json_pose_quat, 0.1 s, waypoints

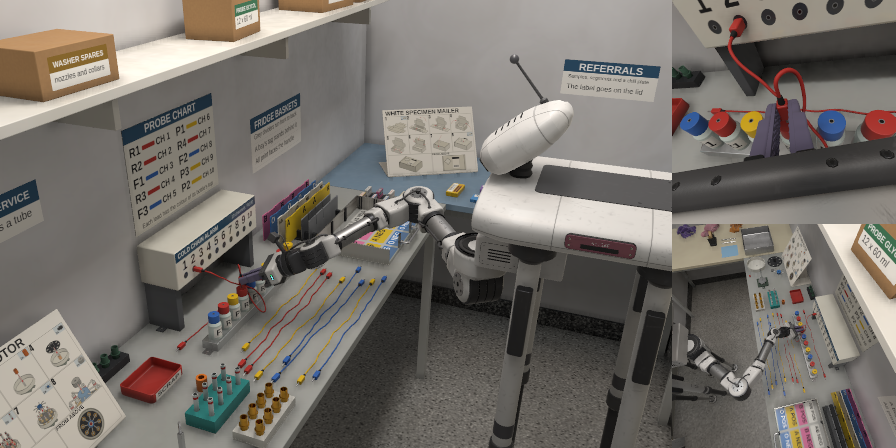R 885 61 979, 88 20 -42, 22 -98 0, 11. Base. Camera 18 1495 1934, 34 -84 -43, -93 -38 0
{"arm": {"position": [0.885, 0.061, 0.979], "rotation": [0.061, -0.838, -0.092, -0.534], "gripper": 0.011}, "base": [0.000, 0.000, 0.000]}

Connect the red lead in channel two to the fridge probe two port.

{"arm": {"position": [0.885, 0.061, 0.967], "rotation": [0.060, -0.840, -0.092, -0.531], "gripper": 0.000}}
